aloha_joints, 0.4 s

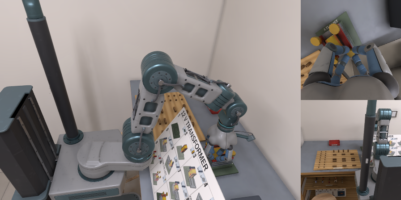R joints 8 -5 6 119 0 55 159, 542 -41 100, 0 0 -100, -95 -31 0, 19, tips 0 -19 156, 18 0 156, 0 19 156, -19 0 156. Torso joints 576. Base. Camera 186 -508 764, 13 79 -60, 99 -15 2
[0.144, -0.091, 0.101, 2.075, 0.000, 0.966, 2.772, 0.12, 0.000, -0.019, 0.156, 0.018, 0.000, 0.156, 0.000, 0.019, 0.156, -0.019, 0.000, 0.156, 0.576, 0.000, 0.000, 0.000]

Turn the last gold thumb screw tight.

[0.144, -0.091, 0.101, 2.072, 0.000, 0.970, 2.777, 0.12, 0.000, -0.021, 0.156, 0.020, 0.000, 0.156, 0.000, 0.021, 0.156, -0.021, 0.000, 0.156, 0.576, 0.000, 0.000, 0.001]
